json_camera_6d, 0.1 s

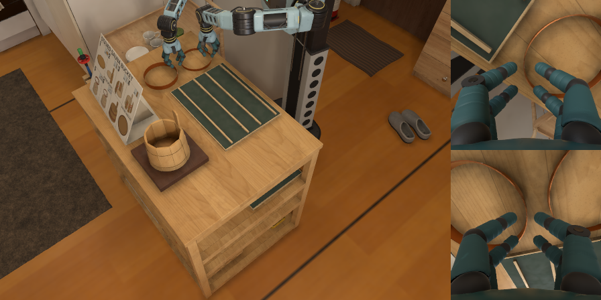R -247 -430 1840, 5 57 82, 92 -34 18, 21, tips 19 -19 131, 19 19 131, -19 19 131, -19 -19 131. L -80 -488 1875, 5 57 82, -97 -15 16, 22, tips 19 19 131, 19 -19 131, -19 -19 131, -19 19 131. Base. Camera 1328, -5 -57 -82
{"right": {"position": [-0.247, -0.430, 1.840], "rotation": [-0.383, -0.748, 0.542, 0.923, -0.338, 0.185], "gripper": 0.021, "thumb": [0.019, -0.019, 0.131], "index": [0.019, 0.019, 0.131], "middle": [-0.019, 0.019, 0.131], "ring": [-0.019, -0.019, 0.131]}, "left": {"position": [-0.080, -0.488, 1.875], "rotation": [-0.217, 0.809, -0.546, -0.975, -0.151, 0.164], "gripper": 0.022, "thumb": [0.019, 0.019, 0.131], "index": [0.019, -0.019, 0.131], "middle": [-0.019, -0.019, 0.131], "ring": [-0.019, 0.019, 0.131]}, "base": [0.000, 0.000, 0.000]}

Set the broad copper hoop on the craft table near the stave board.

{"right": {"position": [-0.247, -0.420, 1.855], "rotation": [-0.383, -0.748, 0.542, 0.923, -0.338, 0.185], "gripper": 0.022, "thumb": [0.019, -0.019, 0.131], "index": [0.019, 0.019, 0.131], "middle": [-0.019, 0.019, 0.131], "ring": [-0.019, -0.019, 0.131]}, "left": {"position": [-0.079, -0.477, 1.891], "rotation": [-0.217, 0.809, -0.546, -0.975, -0.151, 0.164], "gripper": 0.022, "thumb": [0.019, 0.020, 0.131], "index": [0.019, -0.020, 0.131], "middle": [-0.019, -0.020, 0.131], "ring": [-0.019, 0.020, 0.131]}, "base": [0.000, 0.000, 0.000]}
